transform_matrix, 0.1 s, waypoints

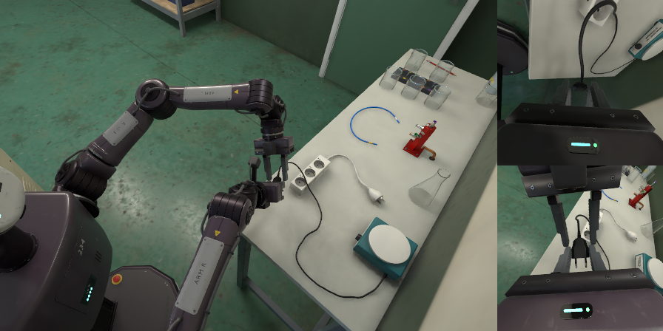R 609 248 134, 52 61 -60, 85 -32 41, 33. L 617 276 139, 13 -64 -75, 85 -32 42, 42. Camera 480 -210 838, 6 60 -80, 100 -4 4
right matrix: -0.056 0.854 0.517 0.609 0.727 -0.320 0.608 0.248 0.685 0.410 -0.603 0.134; gripper: 0.033
left matrix: 0.510 0.851 0.128 0.617 0.695 -0.320 -0.644 0.276 -0.507 0.417 -0.754 0.139; gripper: 0.042

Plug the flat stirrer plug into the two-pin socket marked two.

right matrix: -0.046 0.855 0.517 0.608 0.724 -0.328 0.607 0.246 0.688 0.402 -0.603 0.135; gripper: 0.000
left matrix: 0.504 0.855 0.126 0.617 0.697 -0.317 -0.643 0.277 -0.510 0.412 -0.755 0.138; gripper: 0.044
